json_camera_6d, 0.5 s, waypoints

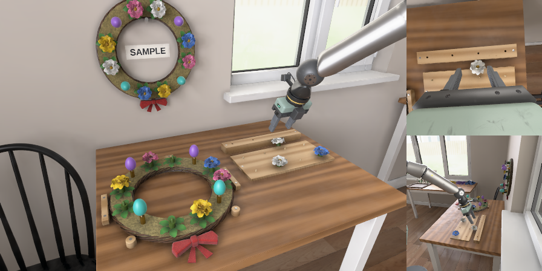R 270 -32 871, -15 65 74, 93 -16 33, 60. Base. Camera 454, 0 -89 -45
{"arm": {"position": [0.270, -0.032, 0.871], "rotation": [-0.337, -0.743, 0.579, 0.929, -0.161, 0.334], "gripper": 0.060}, "base": [0.000, 0.000, 0.000]}

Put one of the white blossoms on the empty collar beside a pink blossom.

{"arm": {"position": [0.274, 0.016, 0.912], "rotation": [-0.336, -0.742, 0.580, 0.930, -0.163, 0.330], "gripper": 0.060}, "base": [0.000, 0.000, 0.000]}
